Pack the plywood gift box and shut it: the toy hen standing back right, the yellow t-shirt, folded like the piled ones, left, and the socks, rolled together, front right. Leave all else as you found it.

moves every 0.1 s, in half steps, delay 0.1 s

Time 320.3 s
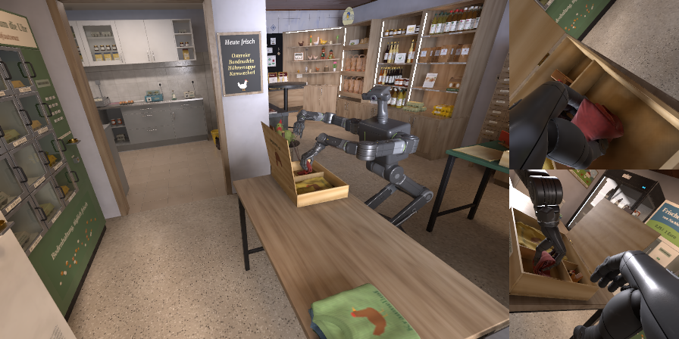C525 R579640690484585450474447419062t515508624i521585625m504585625r488586621l472588609e656629769 L580677623502600500600498502012t516468624i521442625m504440625r488445622l472444609e644625554

L504508501501500493500
L506508499501498493500
L507508501501498493500
L506506502501498493500
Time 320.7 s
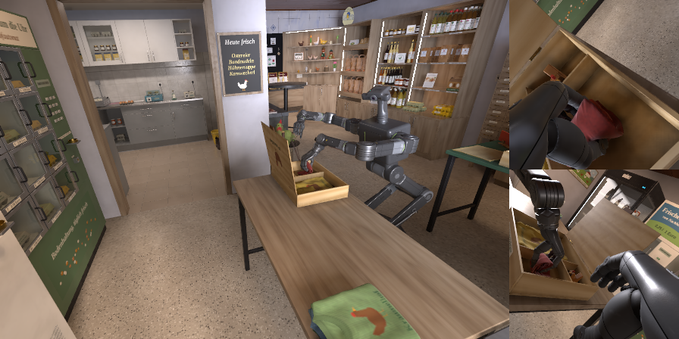C525 R579640690484585450474447419062t515508624i521585625m504585625r488586621l472588609e656629769 L581679623508600500600492502012t516468624i521442625m504440625r488445622l472444609e644625555

L504508501501498493500
L503506500501498493500
L504506498501498493500
L503504500499498492500
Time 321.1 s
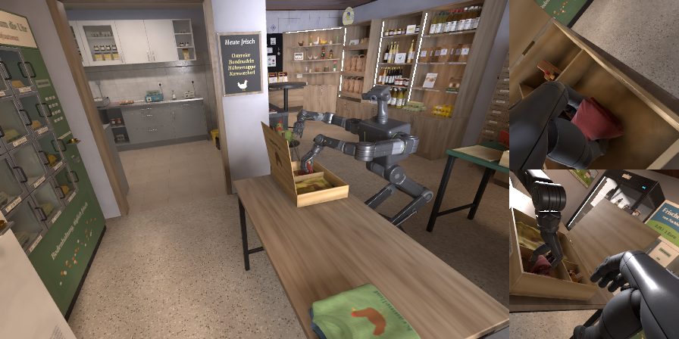C525 R579640690484585450474447419062t515508624i521585625m504585625r488586621l472588609e656629769 L581681623513599501599487504012t516468624i521442625m504440625r488445622l472444609e643626556

L503502500499498492500
L503500500501498493500
L501498498501498493500
L501498498501498493500
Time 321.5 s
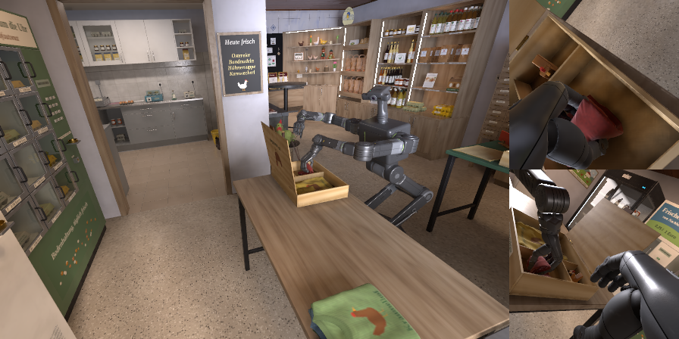C525 R579640690484585450474447419062t515508624i521585625m504585625r488586621l472588609e656629769 L582681623518598501598482505012t516468624i521442625m504440625r488445622l472444609e643627558

L501498498501498493500
L500498497501498493500
L500496497501498493500
L498496499501498493500
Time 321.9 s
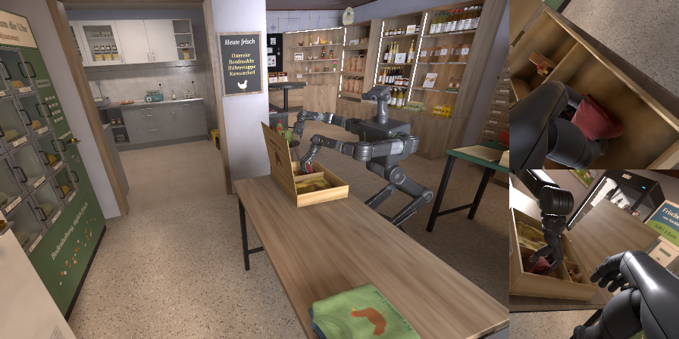C525 R579640690484585450474447419062t515508624i521585625m504585625r488586621l472588609e656629769 L581681623524597502597476506012t516468624i521442625m504440625r488445622l472444609e642627560

L498496499501496493500
L498498499501496493500
L498496496501498493500
L498496496501498493500
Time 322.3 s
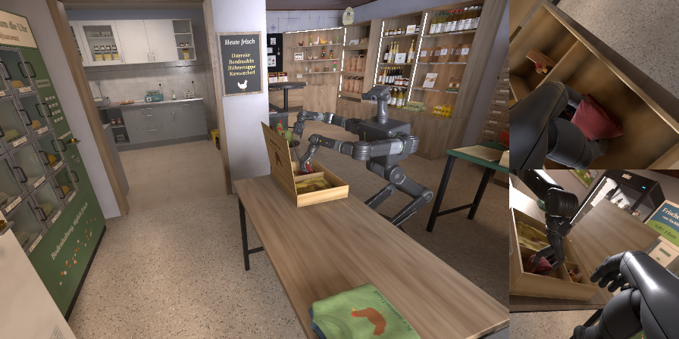C525 R579640690484585450474447419062t515508624i521585625m504585625r488586621l472588609e656629769 L581681623529596503595471508012t516468624i521442625m504440625r488445622l472444609e641627562

L498496496501498493500
L498498499499498494500
L498498499501498493500
L498498499501498493500
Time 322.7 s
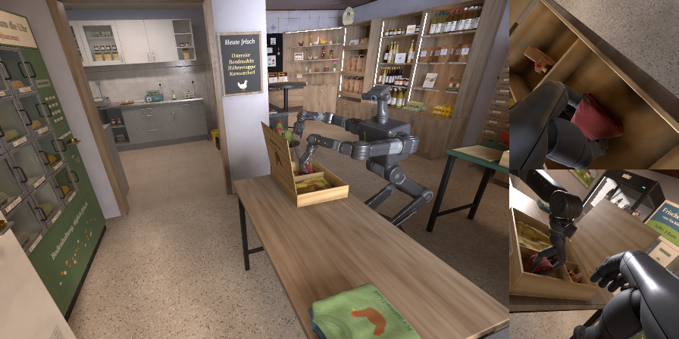C525 R579640690484585450474447419062t515508624i521585625m504585625r488586621l472588609e656629769 L580681623533594504594467509012t516468624i521442625m504440625r488445622l472444609e641627564

L498496496501498493500
L498496496501498493500
L498496496501498493500
L498498496501498493500
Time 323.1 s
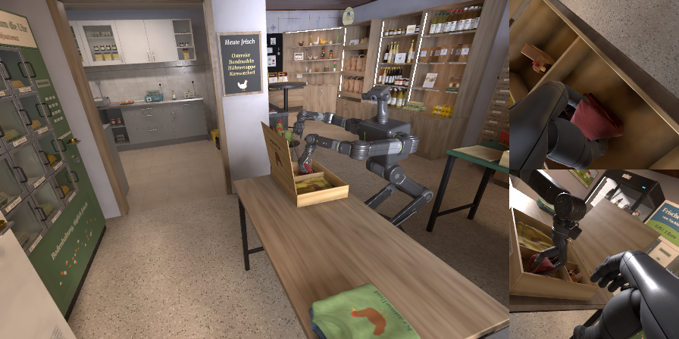C525 R579640690484585450474447419062t515508624i521585625m504585625r488586621l472588609e656629769 L580681622538592505592462511012t516468624i521442625m504440625r488445622l472444609e640628566

L498498496501498493500
L497498497501498493500
L497498497501498493500
L497498497501498493500
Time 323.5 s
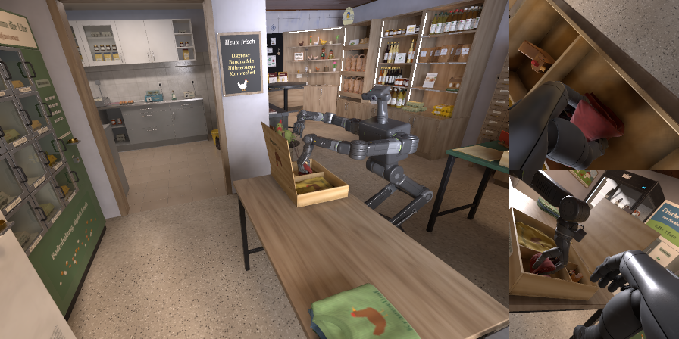C525 R579640690484585450474447419062t515508624i521585625m504585625r488586621l472588609e656629769 L579681622543590506589457512012t516468624i521442625m504440625r488445622l472444609e640628569

L498498496501498493500
L498496496501496493500
L498496496501496493500
L498498496502498494500
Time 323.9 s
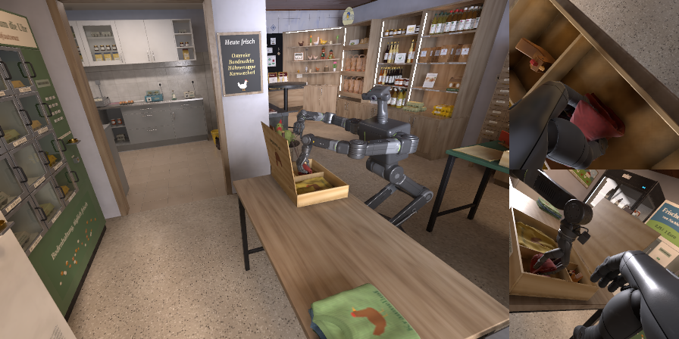C525 R579640690484585450474447419062t515508624i521585625m504585625r488586621l472588609e656629769 L578680622547588507587452513011t516468624i521442625m504440625r488445622l472444609e639628571

L500498497501500496500
hold
L501496498
hold
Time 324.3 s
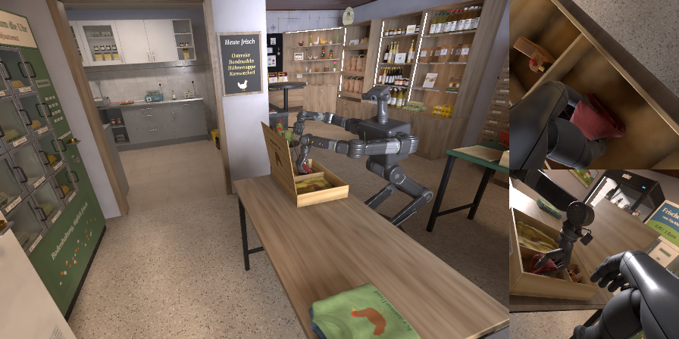C525 R579640690484585450474447419062t515508624i521585625m504585625r488586621l472588609e656629769 L578680621549587507586450513011t516468623i521442625m504440625r488445622l472444609e639628573

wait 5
L501498498499498504500
L500498497499496507500t500502501i500495501m500495501r500494501l500494501e501490493
L500496497499496510500t499514501i500483501m500485501r499481501l499484502
L498496499498498512500t499522501i499479501m500477501r500476500l500474501
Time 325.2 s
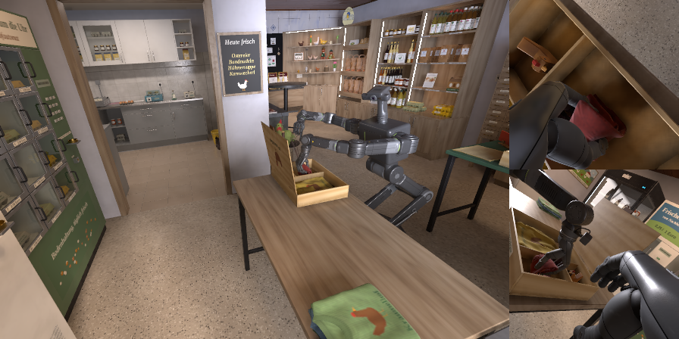C525 R579640690484585450474447419062t515508624i521585625m504585625r488586621l472588609e656629769 L577681621545589508587454515021t515472624i522436626m504434625r487437623l471437611e639627571

L497494497498498512500t500520500i499479500m500482500r500477499l501477499
L497496497498496512500m500488499l501485498
L498496496499496510500r500493499l501493498
L498498496498498512500t500502500m500498500
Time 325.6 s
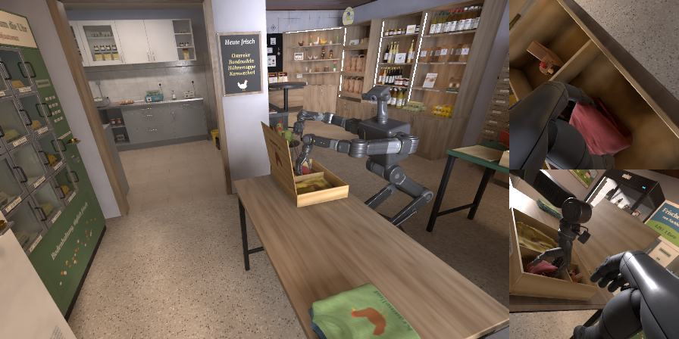C525 R579640690484585450474447419062t515508624i521585625m504585625r488586621l472588609e656629769 L576680621538592507590461517060t515491624i521416626m504415625r487415622l472413609e640626568

L498496496498498512500
L497496497497496510500
L497496497498496509500
L497496497499496510500
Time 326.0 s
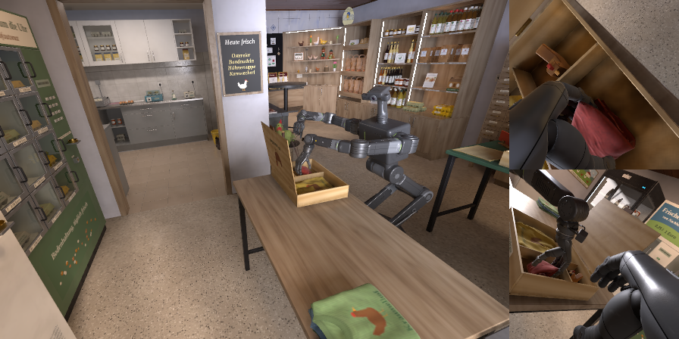C525 R579640690484585450474447419062t515508624i521585625m504585625r488586621l472588609e656629769 L575680621532595507592468520062t515492625i521415626m504415625r487414622l472412609e640626567

L495496496498498512500
L494496495498498512500
L494496495497496510500
L493496496497494510500
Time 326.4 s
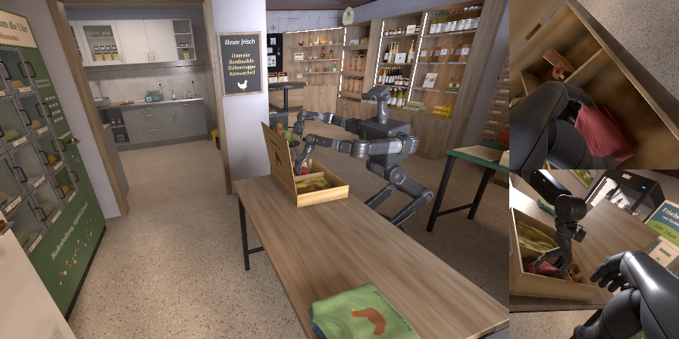C525 R579640690484585450474447419062t515508624i521585625m504585625r488586621l472588609e656629769 L573680620524597506594475522062t515492625i521415626m504415625r487414622l472412609e640625565

L493496496498494509500
L491496495498496509500
L494496495499498507500
hold
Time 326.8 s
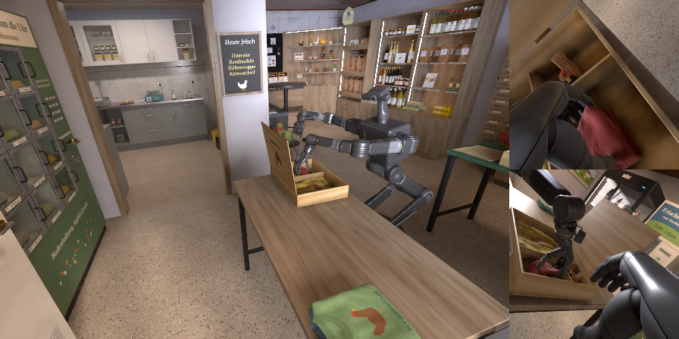C525 R579640690484585450474447419062t515508624i521585625m504585625r488586621l472588609e656629769 L571680619519598505595481525062t515492625i521415626m504415625r487414622l472412609e640625565

hold
hold
L503498500500500503500t500506500i500494500m500494500r500494500l500497500
L501498498499500507500t500508500i500491500m500492500r500492500l500495499
L500496497497500510500
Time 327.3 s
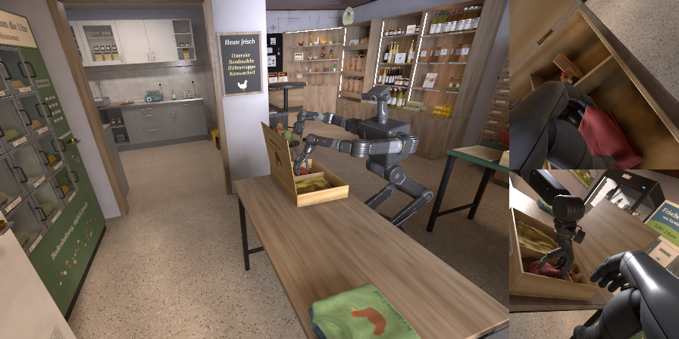C525 R579640690484585450474447419062t515508624i521585625m504585625r488586621l472588609e656629769 L570680619517598505595482525068t515495625i521412626m504412626r487411622l472410609e641625564

L498496496497500510500l500496499
L500496497498500509500
L500496497498500509500
L500496497497500510500
